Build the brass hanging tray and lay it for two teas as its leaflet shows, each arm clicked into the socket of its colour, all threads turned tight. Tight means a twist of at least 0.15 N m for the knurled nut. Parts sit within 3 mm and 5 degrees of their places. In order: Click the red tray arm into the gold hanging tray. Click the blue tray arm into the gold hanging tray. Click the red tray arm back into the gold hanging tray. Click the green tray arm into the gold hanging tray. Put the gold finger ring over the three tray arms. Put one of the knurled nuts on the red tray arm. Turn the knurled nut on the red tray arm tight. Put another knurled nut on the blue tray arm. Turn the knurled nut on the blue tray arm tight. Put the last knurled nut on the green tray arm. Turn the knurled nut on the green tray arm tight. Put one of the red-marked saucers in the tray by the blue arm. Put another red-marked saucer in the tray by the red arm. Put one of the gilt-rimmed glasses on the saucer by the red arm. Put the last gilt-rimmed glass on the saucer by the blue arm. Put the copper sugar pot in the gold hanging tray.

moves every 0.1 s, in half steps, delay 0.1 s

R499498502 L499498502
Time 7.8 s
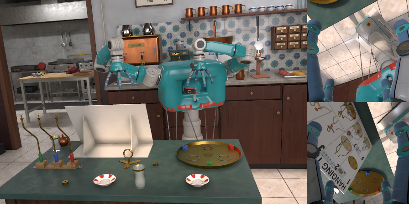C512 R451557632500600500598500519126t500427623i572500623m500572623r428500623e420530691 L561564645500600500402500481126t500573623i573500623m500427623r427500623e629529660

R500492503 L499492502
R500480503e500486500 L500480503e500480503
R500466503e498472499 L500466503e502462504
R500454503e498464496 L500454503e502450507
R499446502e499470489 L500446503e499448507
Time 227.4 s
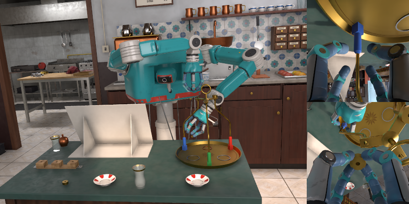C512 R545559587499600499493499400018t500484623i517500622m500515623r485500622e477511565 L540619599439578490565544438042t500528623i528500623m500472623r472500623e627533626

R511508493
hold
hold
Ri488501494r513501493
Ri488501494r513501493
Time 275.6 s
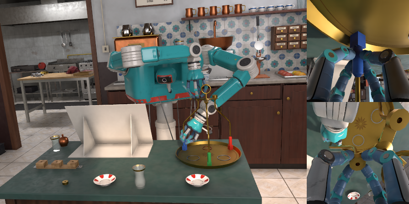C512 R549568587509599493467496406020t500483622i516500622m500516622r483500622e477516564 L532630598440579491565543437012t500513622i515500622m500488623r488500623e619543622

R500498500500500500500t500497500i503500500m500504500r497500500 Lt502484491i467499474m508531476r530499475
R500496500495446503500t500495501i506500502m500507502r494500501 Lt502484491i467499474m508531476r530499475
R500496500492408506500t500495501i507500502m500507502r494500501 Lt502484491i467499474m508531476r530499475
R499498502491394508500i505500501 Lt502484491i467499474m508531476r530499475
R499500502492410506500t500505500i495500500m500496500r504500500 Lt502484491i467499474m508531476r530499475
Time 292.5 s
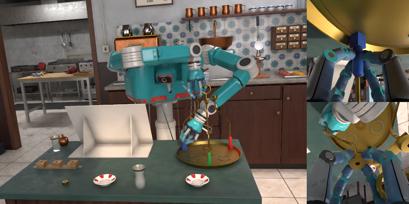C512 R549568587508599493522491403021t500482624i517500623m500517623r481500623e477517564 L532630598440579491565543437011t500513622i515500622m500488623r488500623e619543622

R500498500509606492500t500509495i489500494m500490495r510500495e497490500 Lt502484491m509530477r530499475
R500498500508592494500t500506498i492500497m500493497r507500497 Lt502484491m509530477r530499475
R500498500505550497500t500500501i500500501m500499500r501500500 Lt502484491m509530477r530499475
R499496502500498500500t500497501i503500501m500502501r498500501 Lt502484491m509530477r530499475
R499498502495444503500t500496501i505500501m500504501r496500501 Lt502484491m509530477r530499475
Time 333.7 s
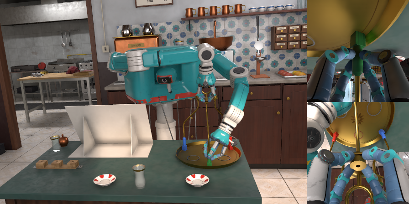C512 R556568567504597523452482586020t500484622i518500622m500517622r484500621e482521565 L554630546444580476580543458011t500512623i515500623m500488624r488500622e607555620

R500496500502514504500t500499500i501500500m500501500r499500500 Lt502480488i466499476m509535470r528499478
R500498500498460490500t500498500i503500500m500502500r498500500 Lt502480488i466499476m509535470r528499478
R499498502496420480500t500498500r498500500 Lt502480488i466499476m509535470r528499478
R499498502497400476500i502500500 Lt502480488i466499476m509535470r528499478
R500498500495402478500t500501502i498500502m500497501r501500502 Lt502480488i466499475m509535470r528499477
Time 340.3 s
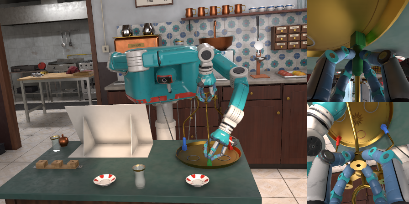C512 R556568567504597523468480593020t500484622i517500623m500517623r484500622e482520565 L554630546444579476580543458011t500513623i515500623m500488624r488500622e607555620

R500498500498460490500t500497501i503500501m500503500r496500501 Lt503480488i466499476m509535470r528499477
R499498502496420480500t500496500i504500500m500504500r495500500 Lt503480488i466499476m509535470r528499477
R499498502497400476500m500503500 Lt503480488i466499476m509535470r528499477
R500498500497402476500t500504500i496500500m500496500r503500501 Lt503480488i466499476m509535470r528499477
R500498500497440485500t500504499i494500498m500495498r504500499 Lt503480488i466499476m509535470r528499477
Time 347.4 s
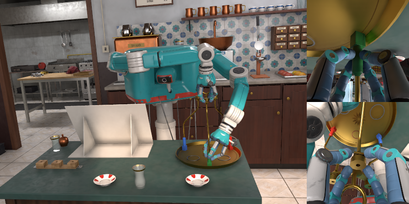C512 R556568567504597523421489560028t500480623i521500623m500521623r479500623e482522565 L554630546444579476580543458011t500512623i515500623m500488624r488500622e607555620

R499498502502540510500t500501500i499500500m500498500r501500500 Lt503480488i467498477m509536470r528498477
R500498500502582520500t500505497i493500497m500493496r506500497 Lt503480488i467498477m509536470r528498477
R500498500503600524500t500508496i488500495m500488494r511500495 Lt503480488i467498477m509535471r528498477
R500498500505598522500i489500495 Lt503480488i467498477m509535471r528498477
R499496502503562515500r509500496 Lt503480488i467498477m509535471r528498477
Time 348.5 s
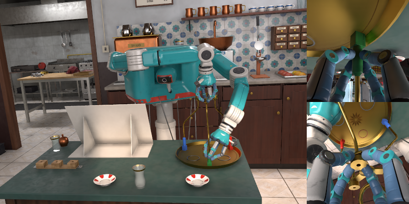C512 R556568567504597523479478595020t500484622i517500622m500517623r484500622e482520565 L554630546444579476580543458011t500512623i515500623m500488624r488500622e607555620

R499498502499456489500t500498500i502500500m500502500r498500500 Lt503480488i467498477m509536470r528498477
R499498502497420482500t500497500i503500500m500503500r497500500 Lt503480488i467498476m509535470r528498476
R500498500495400478500t500497500i503500500m500503500r497500500 Lt503480488i467498477m509535471r528498477
R500498500497402476500t500503501i497500501m500496500r503500501 Lt503480488i467498477m509535471r528498477
R500498500497440485500t500503499i496500499m500495498r503500499 Lt503480488i467498477m509535470r528498477
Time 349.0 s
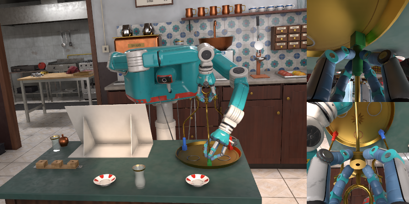C512 R556568567503597523433485573027t500480623i520500623m500520623r481500622e482521565 L554630546444579476580543458011t500512623i515500623m500488624r488500622e607555620

R500498500498486496500t500507497i490500496m500488495r510500496 Lt503480488i467498477m509536470r528498477
R500498500501540508500t500501500i499500500m500499500r501500500 Lt503480488i467498477m509535470r528498477
R500498500504582520500t500505499i493500498m500494498r506500498e501500498 Lt503480488i467498477m509535471r528498477
R500498500505600525500t500509497i487500495m500488495r512500495 Lt503480488i467498477m509535471r528498477
R500498500503596524500i488500494 Lt503480488i467498477m509535470r528498477
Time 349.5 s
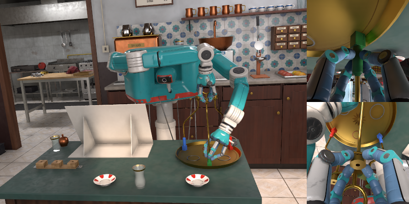C512 R556568567504597523436485575022t500483623i518500623m500518623r482500623e482522565 L554630546444579476580543458011t500512623i515500623m500488624r488500622e607555620

R500498500503562515500t500502499i497500499m500496499r503500499 L500510503t503480488i467498477m508536470r528498477
R499498502502516504500t500498500i502500500m500502500r498500500 Lt503480488i467498477m509535470r528498477
R499498502498460490500t500496500i504500500m500503500r496500501 Lt503480488i467498477m509535471r528498477
R500498500497418479500t500495500i505500500m500504499r495500500 L500508503t503480488i467498477m509535471r528498477
R500498500497400476500i504500500 Lt503480488i467498477m509535470r528498477
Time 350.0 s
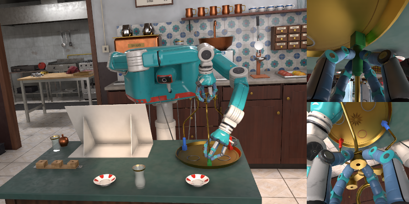C512 R556568567504597523466480592024t500482623i519500623m500519623r482500623e482521565 L554630546444579476580543458011t500512623i515500623m500488624r488500622e607555620

R500498500495404478500t500504500i496500500m500496500r504500500 Lt503480488i467498477m508536470r528498477
R500498500497438485500t500505500i495500500m500496500r504500500 Lt503480488i467498477m509535470r528498477
R500498500500484497500 Lt503480488i467498477m509535471r528498477
R500498500502540510500t500501499i498500499m500498499r502500499 Lt503480488i467498477m509535471r528498477
R500498500504582520500t500505497i492500496m500492496r508500496 Lt503480488i467498477m508536470r528498477
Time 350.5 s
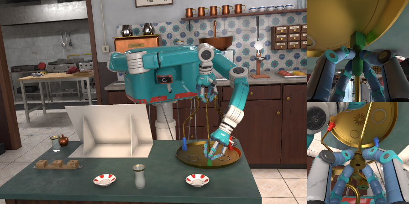C512 R556568567504597523416491554022t500483623i518500623m500518623r482500623e482523565 L554630546444579476580543458011t500512623i515500623m500488624r488500622e607555620

R500498500503600524500t500509495i487500493m500486493r514500493 Lt503480488i467498477m508536470r528498477
R500498500503598524500t500505498i492500497m500492497r508500497 Lt503480488i467498477m509535470r528498477
R502498501503562515500t500501500i498500499m500498499r502500500 Lt503480488i467498477m509535471r528498477
R499498502502514504500t500498501i502500501m500502501r497500501 Lt503480488i467498477m509535471r528498477
R499498502498460490500t500497500i503500500m500503500r496500500 Lt503480488i467498477m508536470r528498477
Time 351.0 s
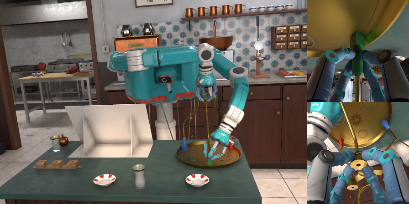C512 R556568567504597523477479595021t500484622i517500623m500518623r483500622e482520565 L554630546444579476580543458011t500512623i515500623m500488624r488500622e607555620

R500498500496420480500t500496500i504500500m500504500r495500500 Lt503480488i467498477m508536470r528498477
R500498500497400476500i504500500r497500500 Lt503480488i467498477m509535470r528498477
R500498500497402476500t500503501i496500500m500496500r503500501 Lt503480488i467498477m509535471r528498477
R500498500497438485500i496500500m500496500r503500500 Lt503480488i467498477m509535471r528498477
R499498502500486497500m500495500r504500500 Lt503480488i467498477m508535470r528498477
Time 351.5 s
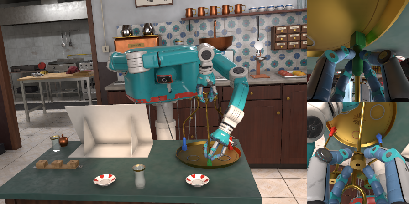C512 R556568567504597523421489560028t500480623i521500623m500521623r479500623e482522565 L554630546444579476580543458011t500512623i515500623m500488624r488500622e607555620

R500498500502540510500t500502499i497500499m500497499r503500499 Lt503480488i467498477m508536470r528498477
R500498500504582520500t500506496i491500496m500492496r509500496 Lt503480488i467498477m509535470r528498477
R500498500503600524500t500510494i485500492m500486492r514500493 Lt503480488i467498477m509535471r528498477
R502498501503598524500t500508496i488500494m500488494r512500494 Lt503480488i467498477m509535471r528498477
R502496501503562515500t500502500i496500499m500496499r503500499 Lt503480488i467498477m508535470r528498477
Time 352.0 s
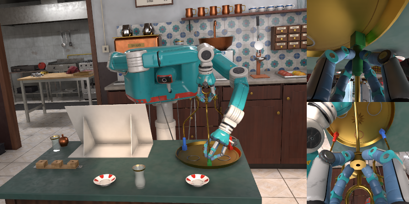C512 R556568567504597523452482586020t500484622i517500623m500517623r483500622e482521565 L554630546444579476580543458011t500512623i515500623m500488624r488500622e607555620

R499496502502514504500t500498501i502500501m500502501r497500501 Lt503480488i467498477m508536470r528498477
R499496502499460492500t500497501i504500500m500503500r496500501 Lt503480488i467498477m508535470r528498477
R500498500497420482500t500496500i505500500m500504500r495500501 Lt503480488i467498477m509535471r528498477
R500500500495400475500t500496500i504500500m500504500 Lt503480488i467498477m509535470r528498477
R500500500497402476500t500503500i496500500m500496500r503500500 Lt503480488i467498477m508535470r528498477
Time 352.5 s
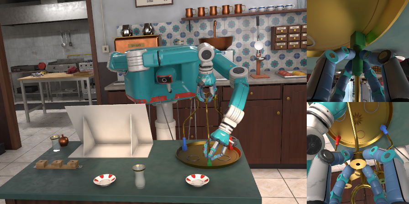C512 R556568567503597523450482584025t500481623i520500623m500520623r480500623e482521565 L554630546444579476580543458011t500512623i515500623m500488624r488500622e607555620

R500498500497438485500i496500500 Lt503480488i467498477m508535470r528498477
R500498500500486497500i496500500r505500500 Lt503480488i467498477m509535470r528498477
R500498500502540510500t500501499i498500499m500497499r502500499 Lt503480488i467498477m509535470r528498477
R500498500504582520500t500504497i493500497m500493496r506500497 Lt503480488i467498477m509535470r528498477
R500498500503600524500t500508495i488500494m500487493r511500494 Lt503480488i467498477m509535470r528498477
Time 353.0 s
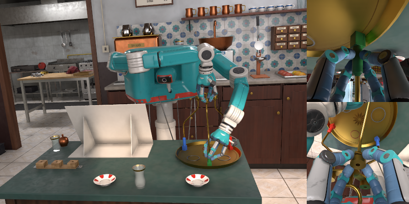C512 R556568567504597523423488563022t500483623i519500623m500518624r482500623e482522565 L554630546444579476580543458011t500512623i515500623m500488624r488500622e607555620

R499498502503598524500t500509496i487500494m500486493r513500494e498500499 Lt503480488i467498477m509535470r528498477
R499496502503562515500 Lt503480488i467498477m509535470r528498477
R500496500500524506500m500486493 Lt503481488i467498477m509535471r528498477
Rt500509496i487500493m500485492r512500494 Lt503481488i467498477m509535471r528498477
Lt503481488i467498477m508535470r528498477
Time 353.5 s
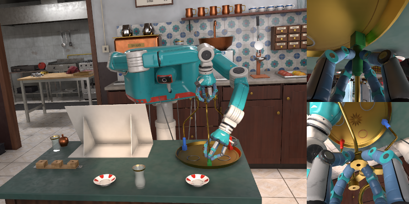C512 R556568567504597523479479595019t500484622i517500622m500517623r484500622e482521565 L554630546444579476580543458011t500512623i515500623m500488624r488500622e607555620

Rt500507497i490500495m500488494r509500496 Lt503481488i467498477m508536470r528498477
R499496502501498498500t500502499i497500499m500496498r503500499 Lt503481488i467498477m508536470r528498477
R499496502501490498500t500499500i501500500m500501500r499500500 Lt503481488i467498477m508535470r528498477
R500496500499456492500t500498500i502500500m500502500r498500500 Lt503481489i467498477m509535471r528498477
R502498501497420482500t500497500i503500500m500503500r497500500 Lt503481489i467498477m508535471r528498477
R500500500495400475500i503500500 Lt503481489i467498477m508536470r528498477
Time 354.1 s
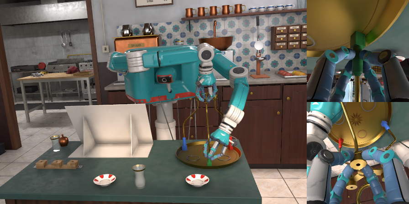C512 R556568567504597523465480592023t500482622i518500622m500518623r482500622e482521565 L554630546444579476580543458011t500512623i515500623m500488624r488500622e607555620

R499500502497402476500t500503501i497500501m500497500r502500501 L500510503t503481489i467498477m508536470r528498477
R499498502497438485500t500503501i497500501 Lt503480488i467498477m508536470r528498477
R500498500500486497500i496500501m500496500 Lt503480488i467498477m508535470r528498477
R500498500502540510500t500501499i497500498m500497499r502500499 Lt503480488i467498477m508535470r528498477
R500498500504582520500t500505497i492500495m500492496r507500496 Lt503481488i467498477m508535470r528498477
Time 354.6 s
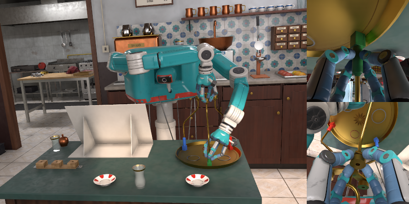C512 R556568567504597523416491554022t500482624i519500624m500518623r482500623e482523565 L554630546444579476580543458011t500512623i515500623m500488624r488500622e607555620

R500498500503600524500t500509495i487500493m500487493r512500494 Lt503481488i467498477m508535470r528498477
R500498500503598524500t500507497i490500495m500490495r509500496 Lt503481488i467498477m508536470r528498477
R500498500503562515500t500501499i497500499m500497499r502500499 L500508503t503481489i467498477m508536470r528498477
R500496500502514504500t500498501i502500501m500502501r498500501 Lt503481489i467498477m508535471r528498477
R500498500499460492500t500497501i504500501m500503501r496500501 Lt503481489i467498477m508535471r528498477
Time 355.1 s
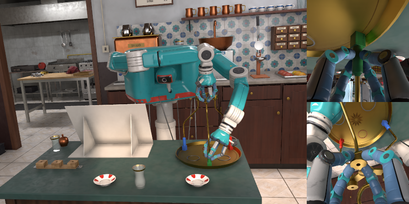C512 R556568567504597523477479595020t500483622i517500622m500517623r484500622e482521565 L554630546444579476580543458011t500512623i515500623m500488624r488500622e607555620

R500498500496420480500t500496501i505500501m500504500r495500501 Lt503481489i467498477m508536470r528498477
R500498500495400475500t500496500i504500500m500504500 Lt503481489i467498477m508536470r528498477
R500498500497402476500t500504500i495500500m500496500r504500501 Lt503481488i467498477m508536470r528498477
R499500502499438486500t500505499i494500498m500493498r505500499 Lt503480488i467498477m508535470r528498477
R499498502500486497500t500503500i497500500m500496500r503500500 Lt503481488i467498477m508535470r528498477
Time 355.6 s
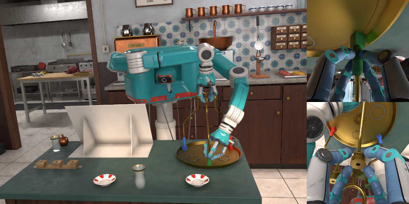C512 R556568567504597523421489560028t500479623i521500623m500521624r479500623e482523565 L554630546444580476580543458011t500513623i515500623m500488624r488500622e607555620

R500498500502540510500t500502499i497500498m500496498r504500498 Lt503481488i467498477m508535470r528498477
R500498500503582518500t500506497i491500496m500492496r509500496 Lt503481488i467498477m508536470r528498477
R500498500503600524500t500509495i486500493m500486493r514500493 Lt503481489i467498477m508536470r528498477
R500498500503598524500t500507497i489500495m500489495r511500495 Lt503481489i467498477m508535470r528498477
R502496501503562515500t500502500i497500499m500497499r503500499 Lt503481489i467498477m508535471r528498477
